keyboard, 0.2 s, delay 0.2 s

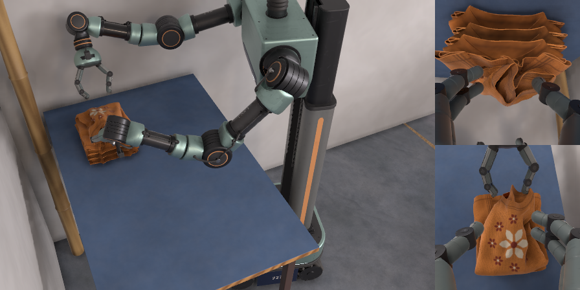R -411 990 1329, 27 77 -57, -91 0 -42, 59, tips 0 -39 145, 12 38 147, -12 38 147. L -367 1094 1218, -30 70 65, -91 0 -42, 61, tips 0 40 145, 12 -38 147, -12 -38 147. Base. Camera 1201, 0 68 73, 100 0 0

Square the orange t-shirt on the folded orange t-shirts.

L> d5 r5 s7
